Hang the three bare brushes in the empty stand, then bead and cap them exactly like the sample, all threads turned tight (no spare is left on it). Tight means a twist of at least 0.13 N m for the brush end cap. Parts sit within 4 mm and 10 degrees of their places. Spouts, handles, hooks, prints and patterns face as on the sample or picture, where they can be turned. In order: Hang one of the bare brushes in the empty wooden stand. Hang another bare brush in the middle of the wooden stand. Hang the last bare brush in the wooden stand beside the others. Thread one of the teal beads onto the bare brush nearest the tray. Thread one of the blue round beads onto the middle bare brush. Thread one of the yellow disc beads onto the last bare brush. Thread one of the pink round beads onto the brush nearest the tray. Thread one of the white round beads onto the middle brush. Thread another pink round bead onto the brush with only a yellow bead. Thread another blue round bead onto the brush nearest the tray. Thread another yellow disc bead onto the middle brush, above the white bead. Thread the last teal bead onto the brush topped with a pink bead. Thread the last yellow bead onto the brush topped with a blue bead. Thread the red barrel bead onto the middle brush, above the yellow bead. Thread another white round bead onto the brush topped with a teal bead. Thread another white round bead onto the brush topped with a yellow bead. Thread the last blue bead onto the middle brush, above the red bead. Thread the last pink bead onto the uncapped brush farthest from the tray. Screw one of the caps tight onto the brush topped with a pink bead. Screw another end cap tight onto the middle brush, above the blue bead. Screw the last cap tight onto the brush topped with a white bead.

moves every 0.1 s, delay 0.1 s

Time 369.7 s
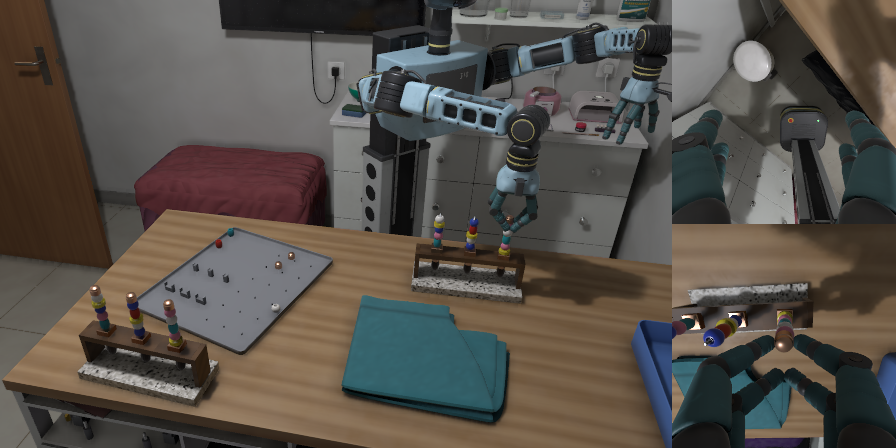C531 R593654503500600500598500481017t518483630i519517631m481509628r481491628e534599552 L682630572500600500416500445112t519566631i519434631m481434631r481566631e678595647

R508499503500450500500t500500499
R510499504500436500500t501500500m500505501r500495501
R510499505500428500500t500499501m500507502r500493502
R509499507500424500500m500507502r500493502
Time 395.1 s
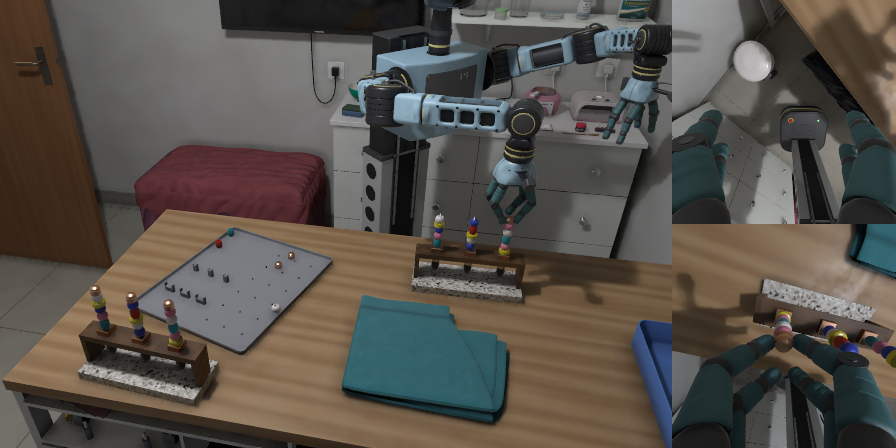C531 R594654512499600500400499494014t518485631i519515631m481511630r481490630e527605550 L682630572500600500416500445112t519566631i519434631m481434631r481566631e678595646

R501499502500510500500t500514494i500479490m500485492r500516492
R502499502500517500500t500514494i500479490
R504499501500526500500
R505499500500531500500
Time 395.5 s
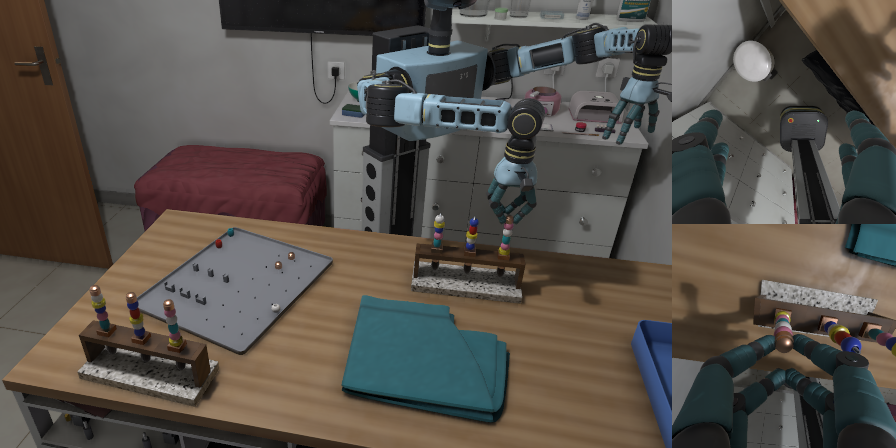C531 R594654512499600500400499506011t518487630i519514631m481507628r481496628e528605550 L682630572500600500416500445112t519566631i519434631m481434631r481566631e678595646

R504499500499531500500i500478490
R504499500499527500500
R502499501499518500500
hold
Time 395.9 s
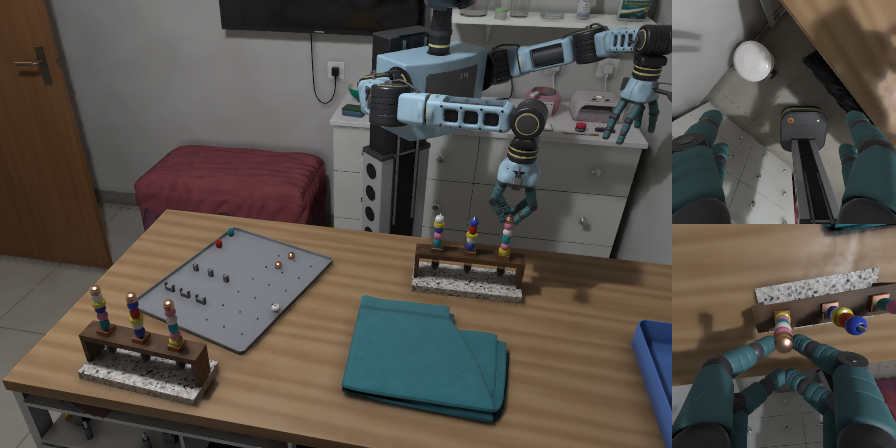C531 R596654512499600500408499538011t518487630i519514631m481507628r481496628e530605550 L682630572500600500416500445112t519566631i519434631m481434631r481566631e678595646

hold
hold
hold
hold
R501499500500509500500t501521490i500468481m500477486r500522486
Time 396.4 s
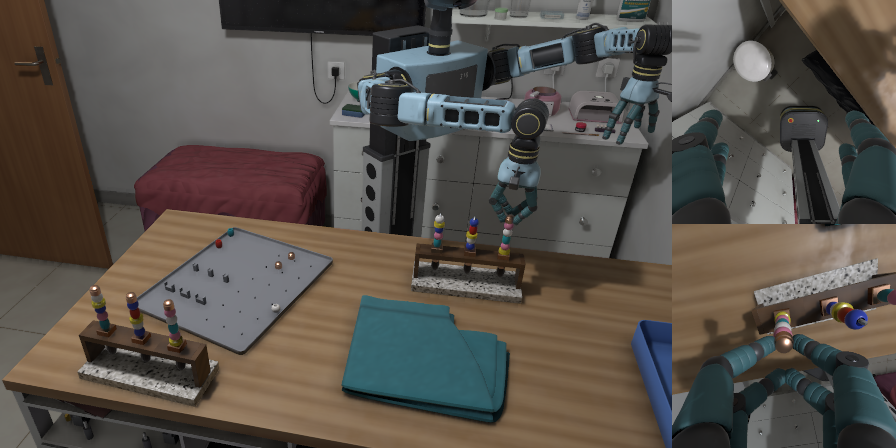C531 R596654512499600500409499541011t517487630i519514631m481507628r481496628e530605550 L682630572500600500416500445112t519566631i519434631m481434631r481566631e678595646

R502499500500518500500t501528484i500459470m500468476r500531475e505497502
R503499498500529500500t501528483i499458468m500467475r500532474
R504499497500535500500t501520488i500469477m500469478r500530477
R504500497500534500500t501518490i500472480m500471480r500529479
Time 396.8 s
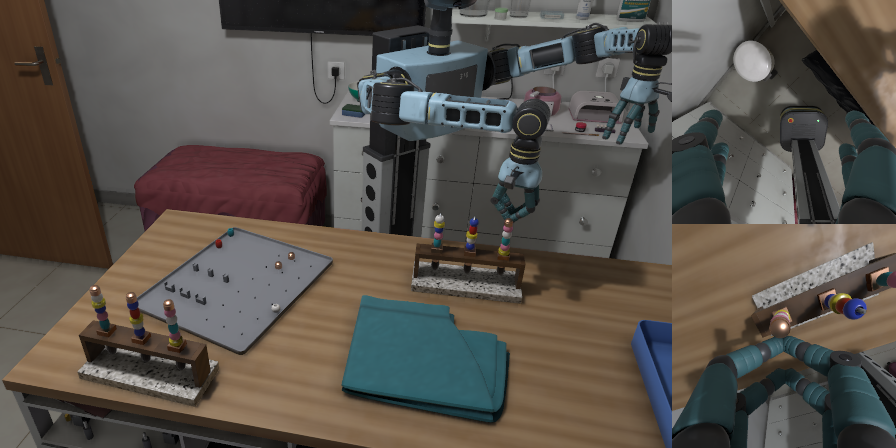C531 R597654511499600501422499562000t518495627i519504627m481506628r481496628e531604551 L682630572500600500416500445112t519566631i519434631m481434631r481566631e678595646

R503500498500529500500t500495504i500506504m500505503r500493503
Rt500502500i500493497m500492497r500508497
Rt500495503i500505503m500504503r500494503
Rt500497502m500503502
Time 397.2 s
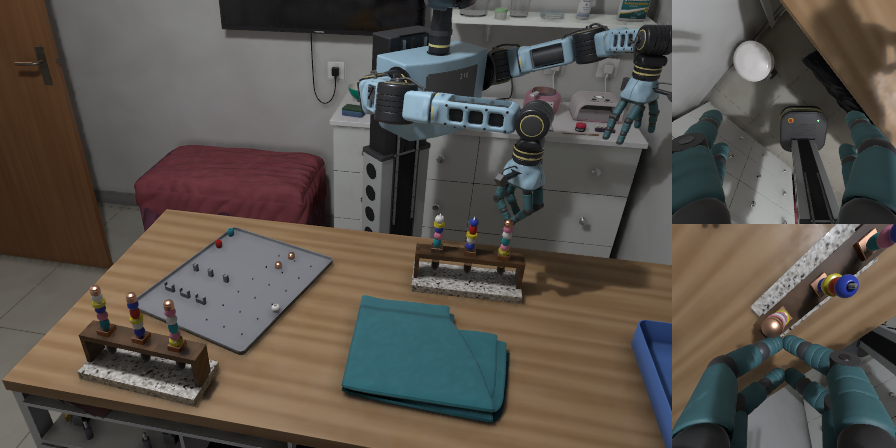C531 R598655510499600501439499579000t518493629i519505629m481507629r481495629e533604551 L682630572500600500416500445112t519566631i519434631m481434631r481566631e678595646

hold
hold
Rt500498500i500503500m500503500r500497500
Rt500490500i500511500m500511500r500490500
Rm500510500
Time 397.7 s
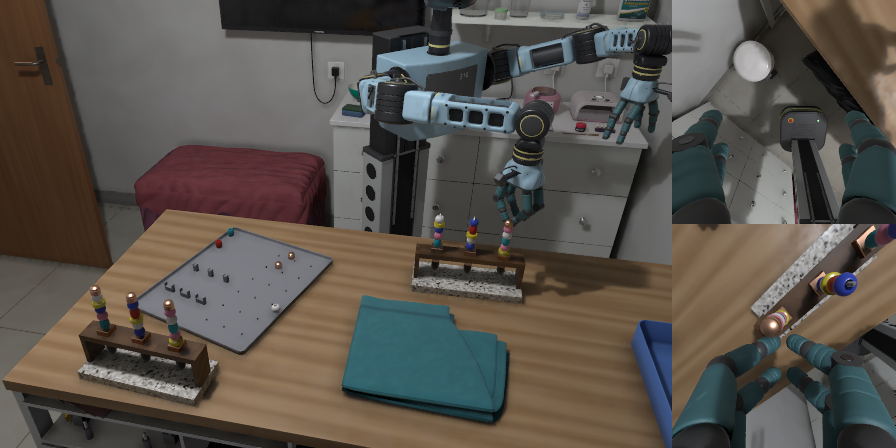C531 R598654510499600501440499580010t518487631i519513631m481513631r481487631e533604551 L682630572500600500416500445112t519566631i519434631m481434631r481566631e678595646

hold
hold
hold
Rr500499500
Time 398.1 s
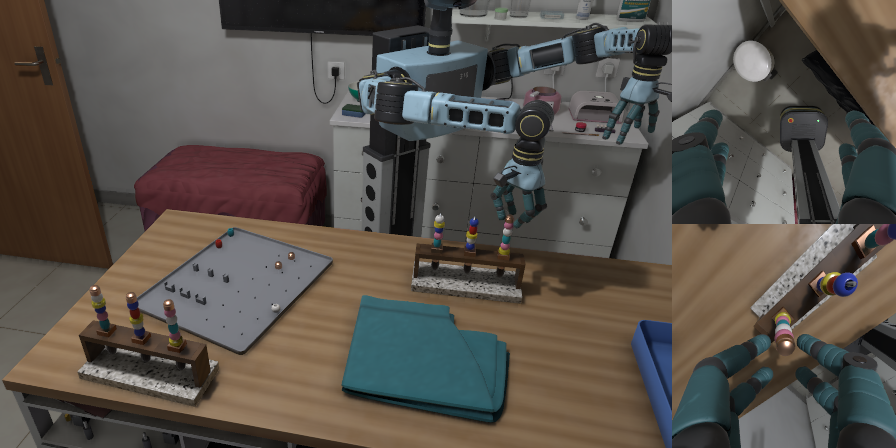C531 R598655510499600501440499580024t518480631i519520631m481520631r481480631e533604551 L682630572500600500416500445112t519566631i519434631m481434631r481566631e678595646

R499498501
R499492501
R498485502
R489477503
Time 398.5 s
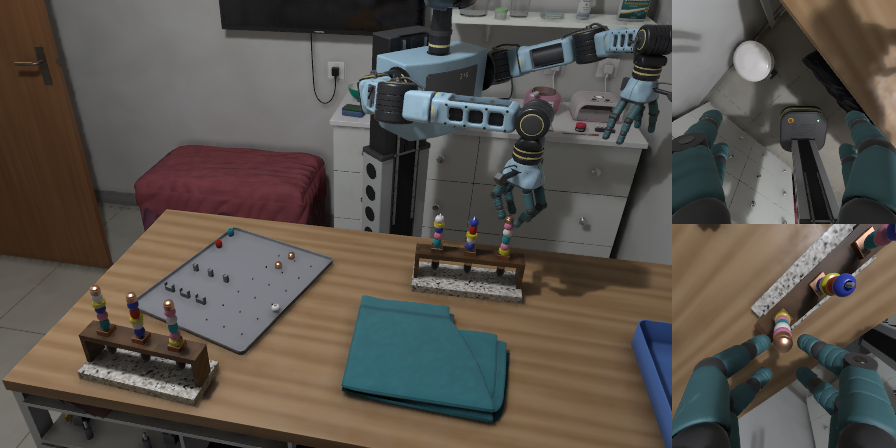C531 R598653510499600501440499580024t518480631i519520631m481520631r481480631e533603551 L682630572500600500416500445112t519566631i519434631m481434631r481566631e678595646

R479474506
R475478516500503500500
R475485526500506500500
R475495534500511500500
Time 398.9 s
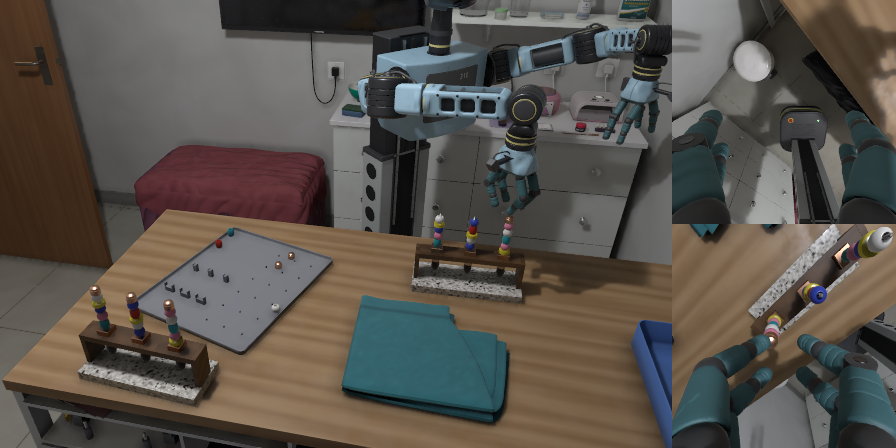C531 R591646514500600500441499581024t518480631i519520631m481520631r481480631e525600551 L682630572500600500416500445112t519566631i519434631m481434631r481566631e678595646

R471503536500516500500
R454509529500517501500
R435512519501517501500
R420514511501516501500
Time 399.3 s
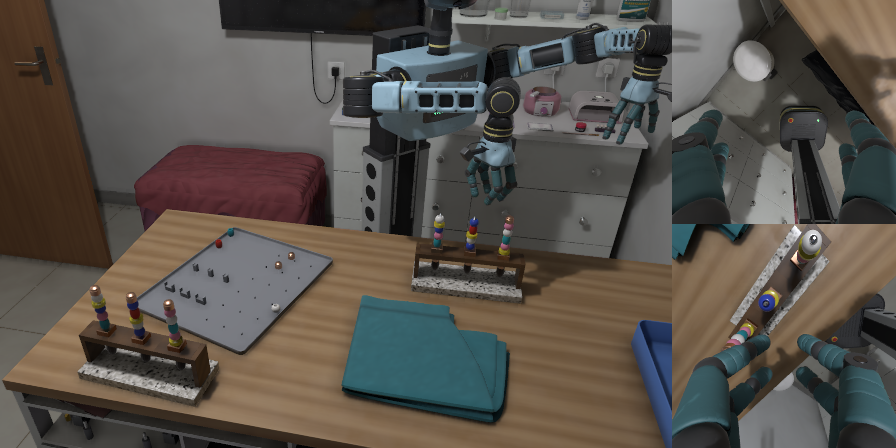C531 R579648523500600500456500590024t518480631i519520631m481520631r481480631e509602553 L682630572500600500416500445112t519566631i519434631m481434631r481566631e678595646

R413515506501515500500
R411515505501515500500
R410515505501515501500
R410515505500515501500
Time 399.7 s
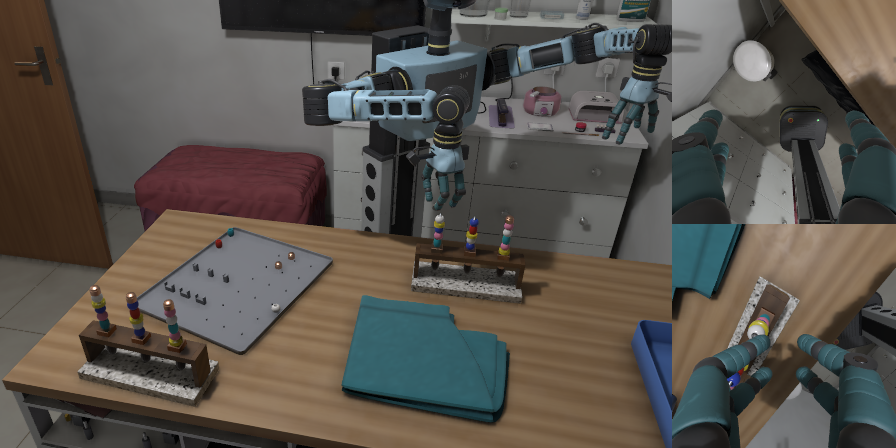C531 R555652524500600500469500595024t518480631i519520631m481520631r481480631e492607559 L681630572500600500416500445112t519566631i519434631m481434631r481566631e678595646

R410515506500515501500
R410515505500515501500
R410515505501515501500
R410515505501515501500e469532548
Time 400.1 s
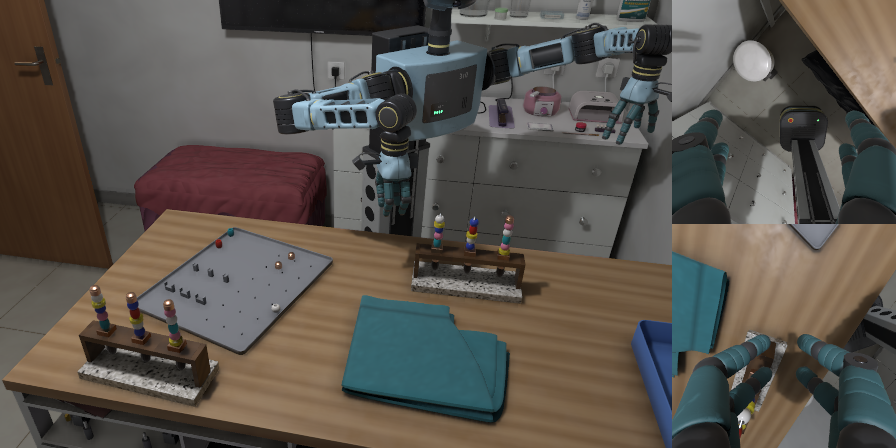C531 R524657525501600500486500599024t518480631i519520631m481520631r481480631e471620577 L681630572500600500416500445112t519566631i519434631m481434631r481566631e678595646

R410515505500515501500e475529546
R411515506500514501500e480521543
R411516506500514501500e482508543
R411518506500515502500e485501540
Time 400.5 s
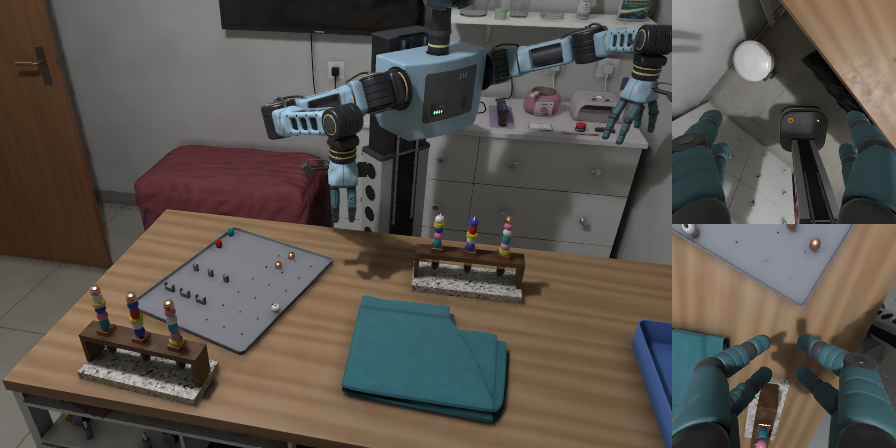C531 R500661525501600500500500600024t518480631i519520631m481520631r481480631e464627588 L681630572500600500416500445112t519566631i519434631m481434631r481566631e678595646

R414522505500516502500
R426534504500516502500
R442548504500516502500
R463558503500514502500
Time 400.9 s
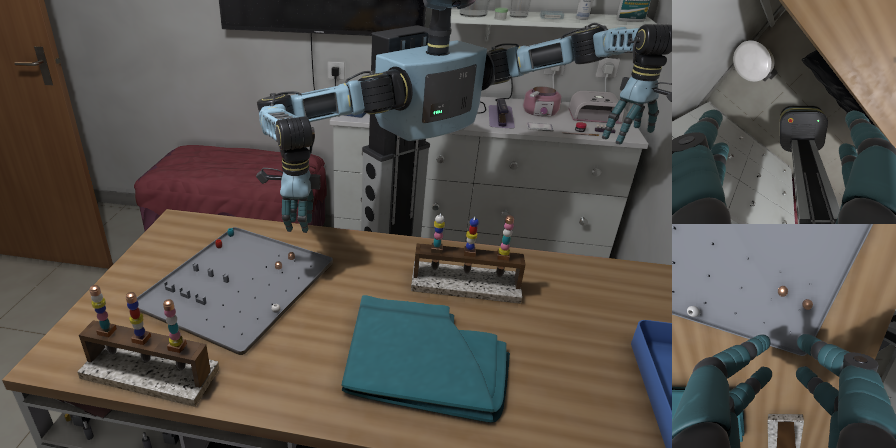C531 R473671526501600500519499598024t518480631i519520631m481520631r481480631e460628600 L681630572500600500416500445112t519566631i519434631m481434631r481566631e678595646

R479561503499513501500e499506507
R490552503499510501500
R496539503499507501500
R499523502
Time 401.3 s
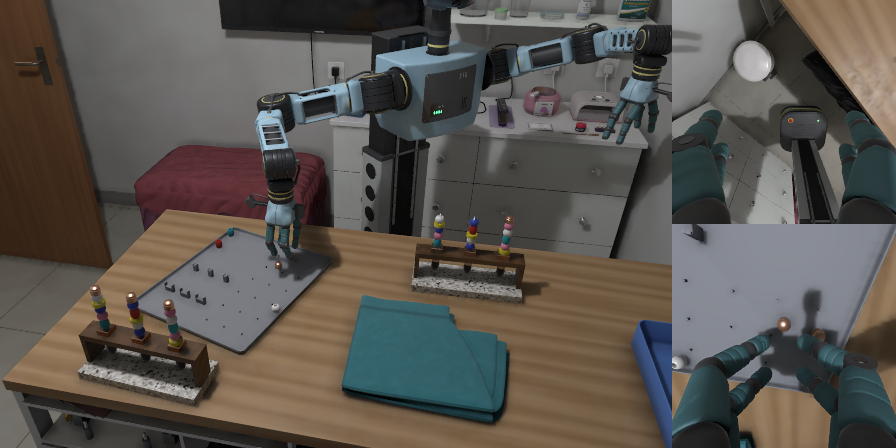C531 R468687526500600500529500596024t518480631i519520631m481520631r481480631e460629602 L682630572500600500416500445112t519566631i519434631m481434631r481566631e678595646

hold
hold
hold
hold
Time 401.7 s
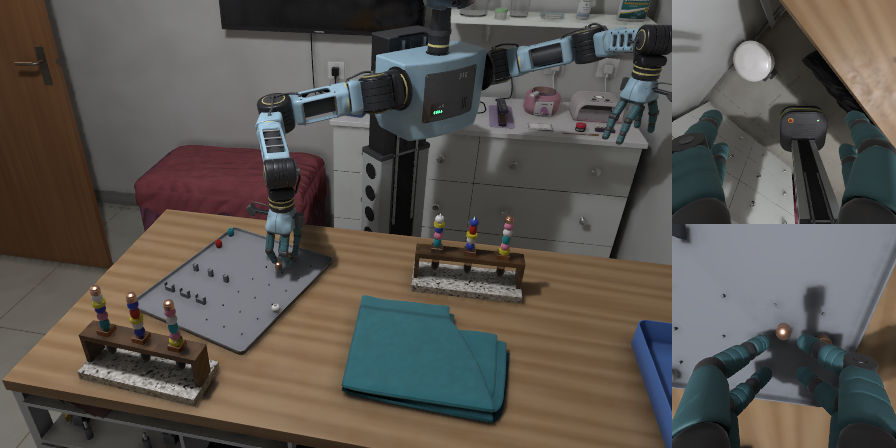C531 R468691526500600500532500595024t518480631i519520631m481520631r481480631e460629602 L682630572500600500416500445112t519566631i519434631m481434631r481566631e678595646

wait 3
R501499501
hold
hold
R501506501
R501512500
R501517500
R501518501
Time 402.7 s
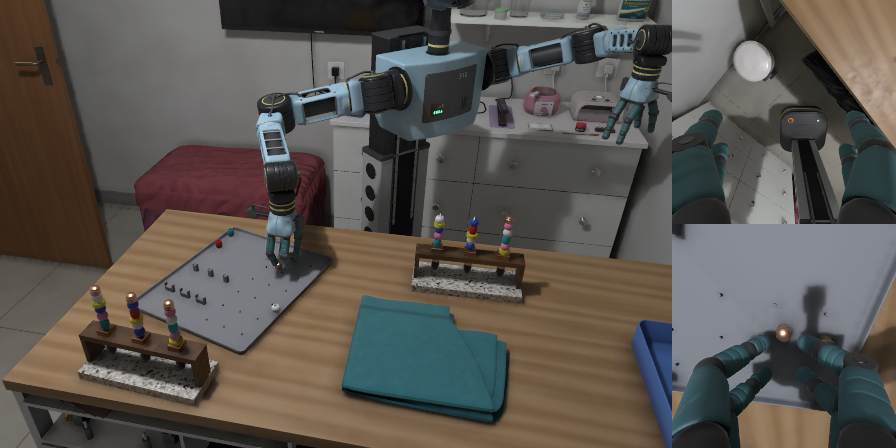C531 R468694526500600500532500595024t518480631i519520631m481520631r481480631e460629602 L682630572500600500416500445112t519566631i519434631m481434631r481566631e678595646

R501514501
hold
hold
hold
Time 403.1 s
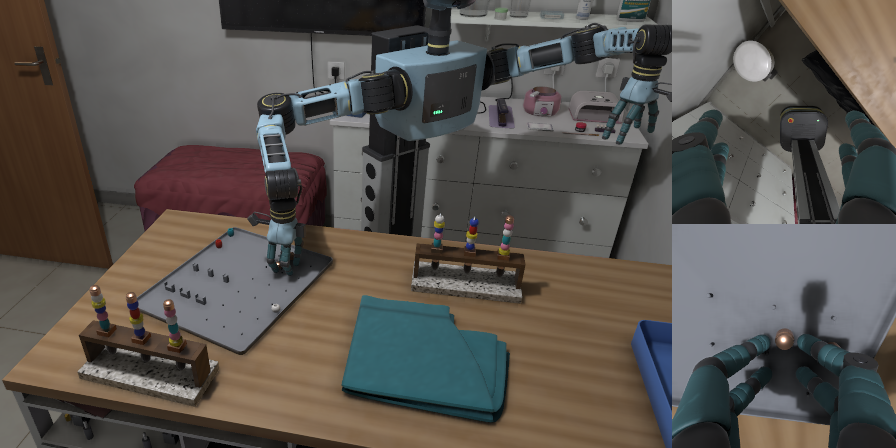C531 R468698526500600500532500595025t518480631i519520631m481520631r481480631e460629601 L682630572500600500416500445112t519566631i519434631m481434631r481566631e678595646

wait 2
Rt500506500i500495500m500495500r500505500
hold
Ri500495500r500505500
Rt500505499i500495500m500495500r500505500
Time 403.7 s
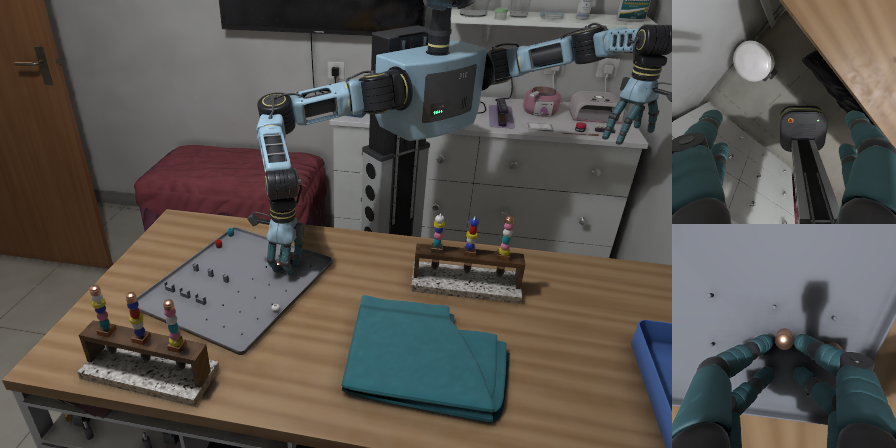C531 R468698526499600500531501595017t518483632i519516631m481516631r481484631e460629601 L682630572500600500416500445112t519566631i519434631m481434631r481566631e678595646

Ri500496499m500496499r500504499
Rt500508497i500491497m500491497r500509497
Rt500510496i500487495m500489495r500511495
R500498502i500488495
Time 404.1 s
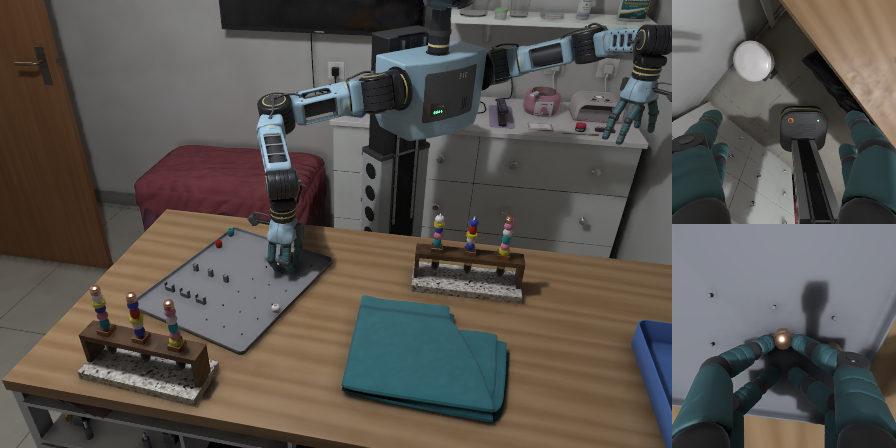C531 R468698526499600500532500595009t518488630i519512630m481508629r481492629e460629601 L682630572500600500416500445112t519566631i519434631m481434631r481566631e678595646

R500491501t500505499i500492497m500497499r500503499
R502482501500498500500t500502500i500497499m500497499r500503499e500502501
R511475499500489500500t500496502i500507503m500506503r500494503
R512478499500487500500
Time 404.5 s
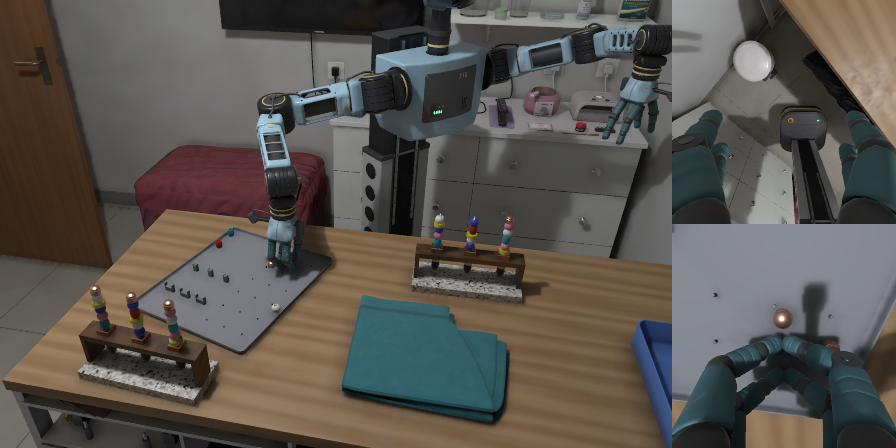C531 R469694526500600500529500596000t518492629i519507629m481507629r481493629e460629602 L681630572500600500416500445112t519566631i519434631m481434631r481566631e678595646

Rt500496502
hold
hold
hold
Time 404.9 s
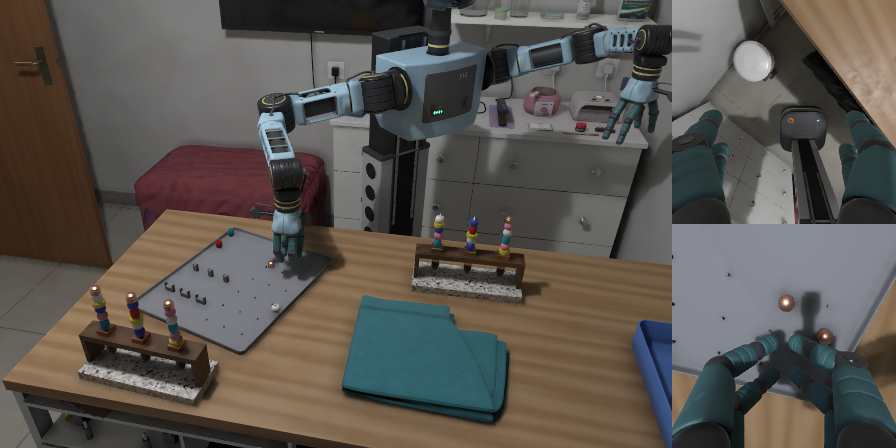C531 R471691525500600500520500598009t518488631i519512631m481512631r481488631e460629601 L682630572500600500416500445112t519566631i519434631m481434631r481566631e678595646

Rt500497500i500503500m500503500r500497500
Rt500491500i500509500m500510500r500490500
Rr500491500
hold
hold
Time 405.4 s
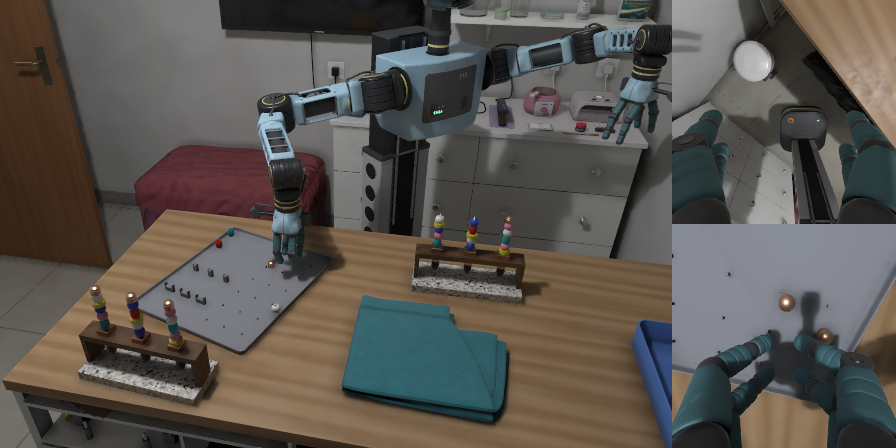C531 R471691525500600500520500598024t518480631i519520631m481520631r481480631e460629601 L682630572500600500416500445112t519566631i519434631m481434631r481566631e678595646

Rm500501500
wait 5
R502497506500503500500t500503499i500497499m500497499r500503499
R504496512500507500500t500506498i500492498m500492498r500508498
R508494523500514500500t500502500i500498500m500498500r500502500
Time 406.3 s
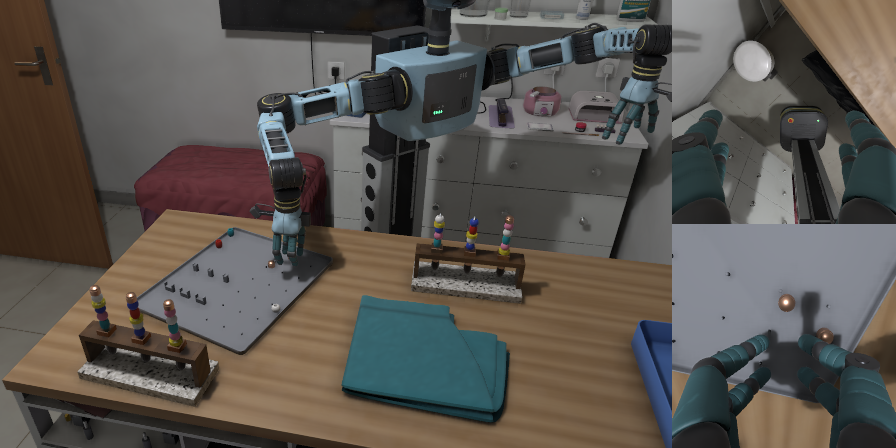C531 R472691526500600500522500598024t518480631i519520630m481521630r481480631e460629602 L682630572500600500416500445112t519566631i519434631m481434631r481566631e678595646

R510495530500519500500t500504499i500495499m500494499r500506499
R510499529500519500500t500497501i500503501m500503501r500497501
R508505522500515499500m500503501
R505506513
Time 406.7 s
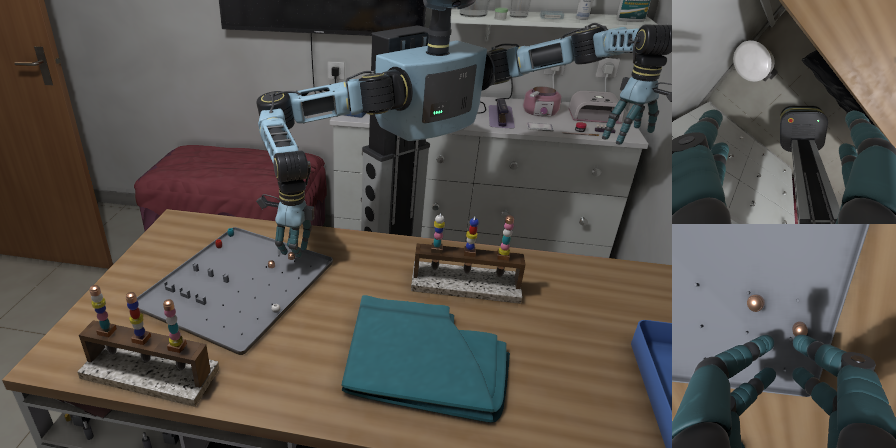C531 R474690534499600500539501592019t518482630i519517630m481517630r481483630e459629609 L682630572500600500416500445112t519566631i519434631m481434631r481566631e678595646

Ri500502501
hold
hold
hold
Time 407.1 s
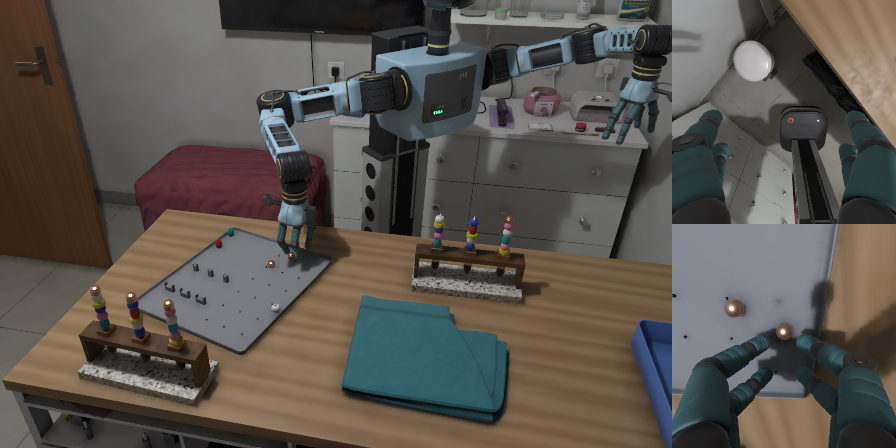C531 R475691536500600500544500590024t518480631i519520631m481520631r481480631e458630611 L681630572500600500416500445112t519566631i519434631m481434631r481566631e678595646

R501506501e501505498
R501512501
R501518500
R500518501
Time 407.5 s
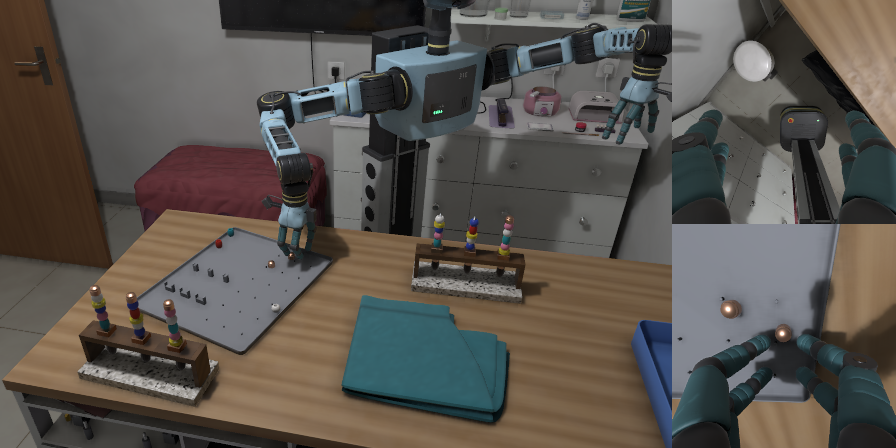C531 R475694536500600500544500590024t518480631i519520631m481520631r481480631e459630610 L682630572500600500416500445112t519566631i519434631m481434631r481566631e678595646

R500513501
R500507501
hold
hold
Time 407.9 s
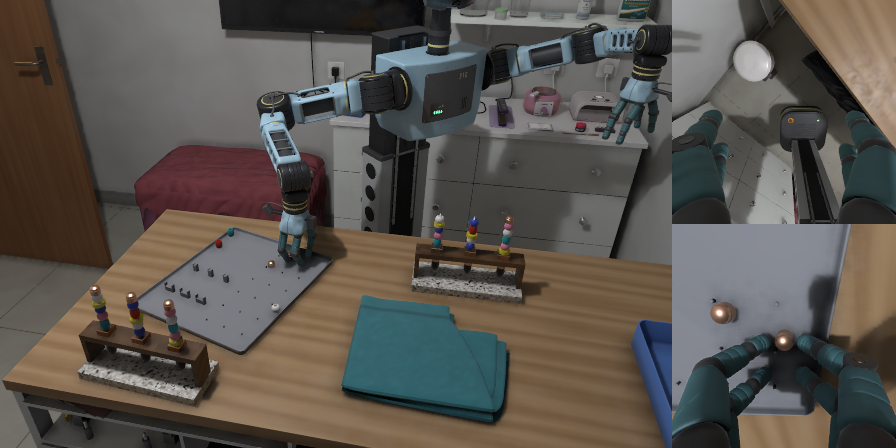C531 R475698536500600500544500590024t518480631i519520631m481520631r481480631e459631610 L682630572500600500416500445112t519566631i519434631m481434631r481566631e678595646

hold
Rt500505500i500495500m500496500r500504500
hold
Rt500505500i500495500m500496500r500504500
Rt500504500i500495500m500496500r500504500
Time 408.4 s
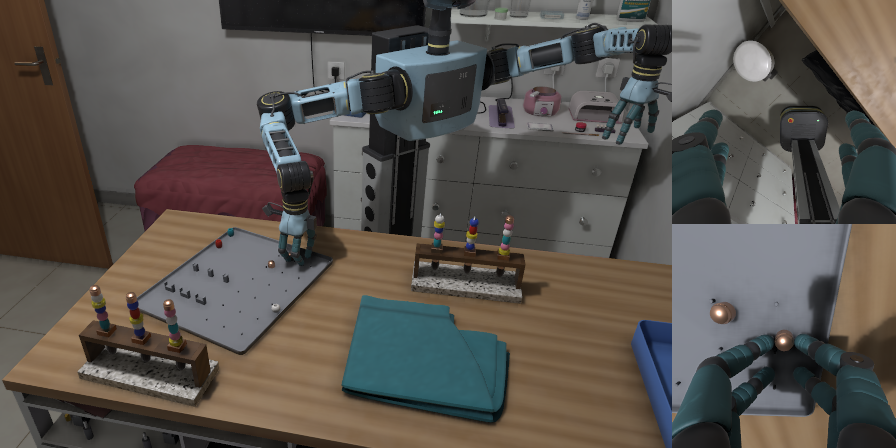C531 R475698536500600500544500590017t518484631i519517631m481516631r481484631e459631610 L682630572500600500416500445112t519566631i519434631m481434631r481566631e678595646

Rt500501500i500497499m500498500r500501500
Rt500504498i500492497m500494498r500506498
Rt500507497i500487495m500490496r500510496
R501498501t500508497i500486495m500489496r500511496
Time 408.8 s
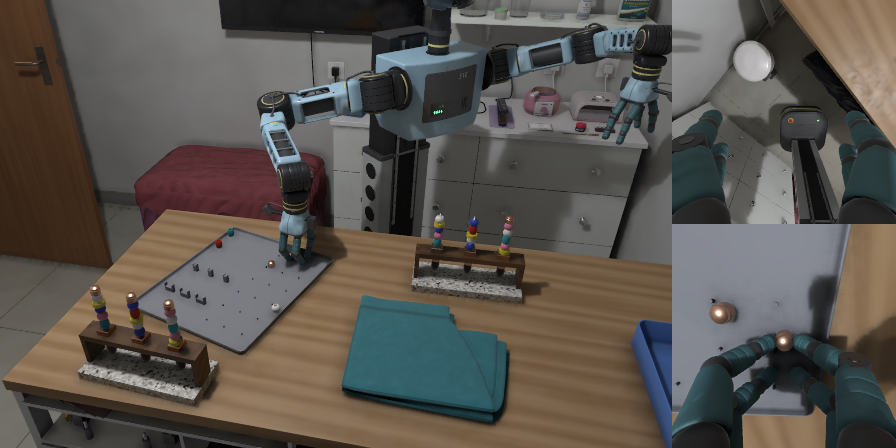C531 R475698536500600500544500590013t518486631i519515631m481512630r481487630e459631610 L682630572500600500416500445112t519566631i519434631m481434631r481566631e678595646

R501492501t500508497m500492497r500508497
R502484501499498501500
R509476499500489501500
R518469497500477500500e500496493
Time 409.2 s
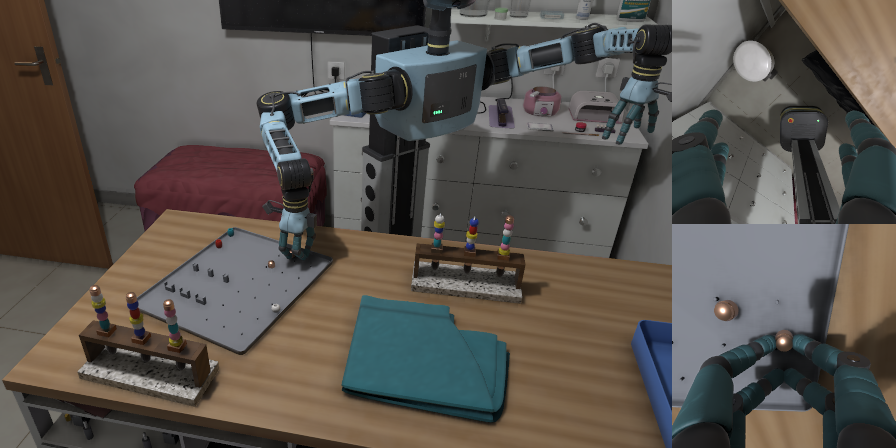C531 R476694535500600500541500591012t518487630i519514631m481506628r481493628e459630610 L681630572500600500416500445112t519566631i519434631m481434631r481566631e678595646

R531467493500461500500e502497483
R541468489500447500500e503496477
R548469487500437500500e505492469
R552469486500432500500e507490464
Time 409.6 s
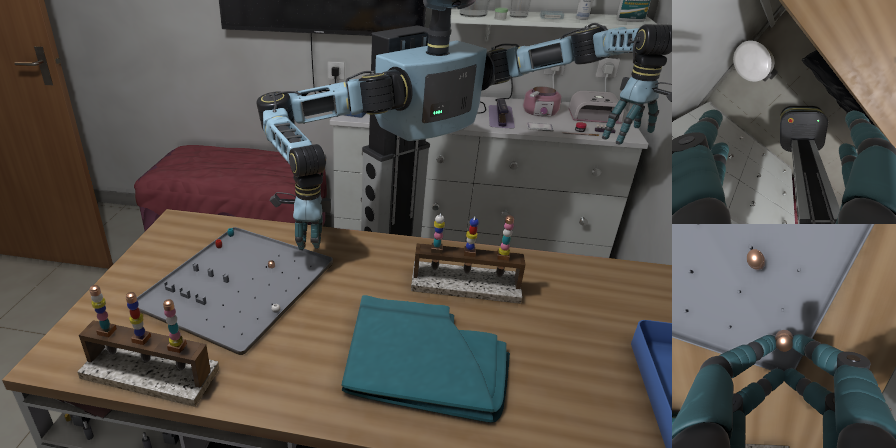C531 R487684532500600500493500600012t518487630i519514631m481506628r481493628e459629604 L681630572500600500416500445112t519566631i519434631m481434631r481566631e678595646

R553469487500431500500e509492463
R554469487500430499500
R554469486500430499500
R554469486500430499500
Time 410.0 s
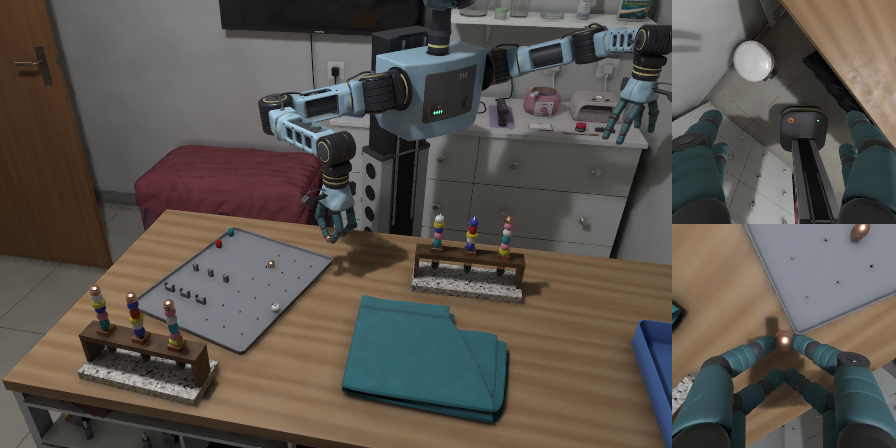C531 R501676528500600500434500575012t518487630i519514631m481506628r481493628e461627595 L682630572500600500416500445112t519566631i519434631m481434631r481566631e678595646

R554469486500430499500
R554469487500429500500
R554469487500429500500
R554469487500429500500
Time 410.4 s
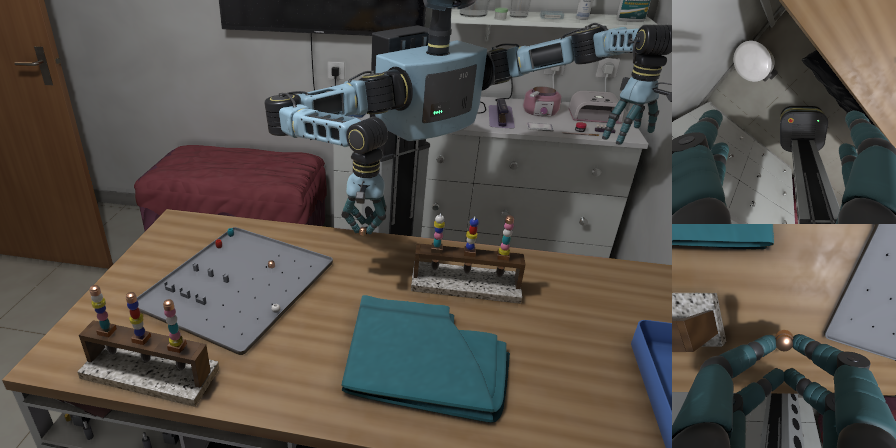C531 R520666523500600500400500499012t518487630i519514631m481506628r481493628e469621579 L682630572500600500416500445112t519566631i519434631m481434631r481566631e678595646

R554469486500430499500
R554470486500430499500
R554470486500430499500e539481464
R554470487500429499500e542478466
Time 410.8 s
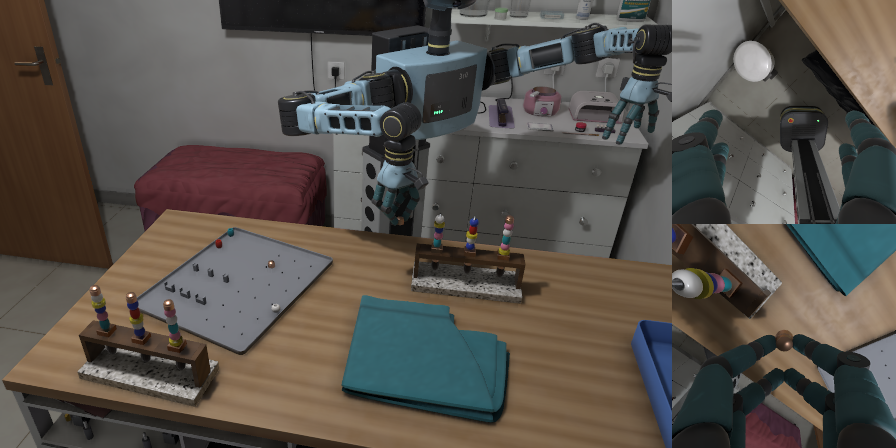C531 R535657519500600500422500437012t518487630i519514631m481506628r481493628e477617569 L682630572500600500416500445112t519566631i519434631m481434631r481566631e678595646

R555472486500429500500
R556475486500429500500
R557482486500430500500
R557490486500431499500
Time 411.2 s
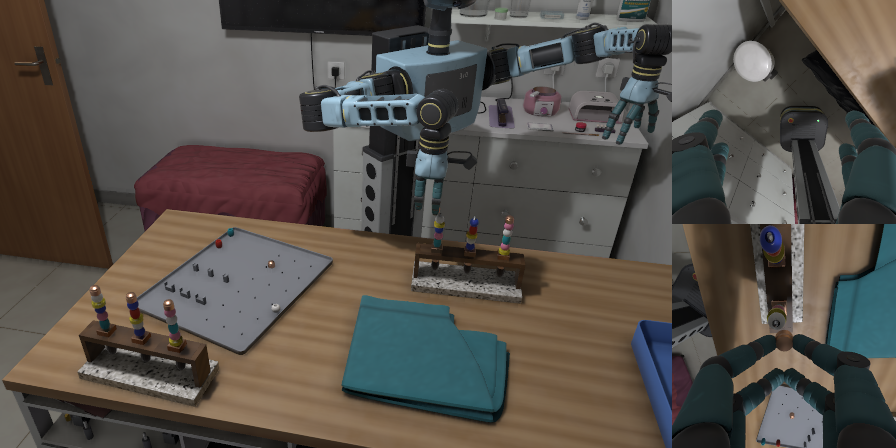C531 R552649514499600501487501401012t518487630i519514631m481506628r481493628e490611559 L682630572500600500416500445112t519566631i519434631m481434631r481566631e678595646

R552498488500437499500
R545504489499445499500e542493486
R534506492499459499500e530496492
R523505495499471499500
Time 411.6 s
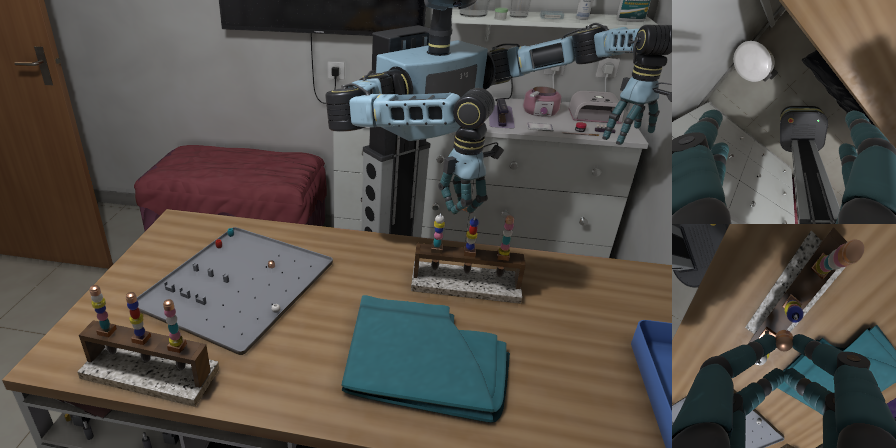C531 R568648509499600501551501414012t518487630i519514631m481506628r481493628e505608553 L682630572500600500416500445112t519566631i519434631m481434631r481566631e678595646

R512503498
hold
hold
hold
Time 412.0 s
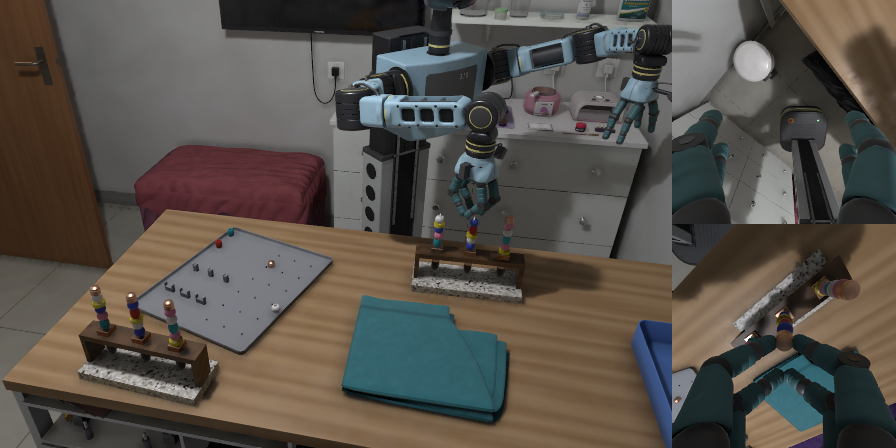C531 R572650508500600500566501425012t518487630i519514631m481506628r481493628e510607551 L682630572500600500416500445112t519566631i519434631m481434631r481566631e678595646

hold
R500502501
R500504501500499500500
R499506501
R499507501
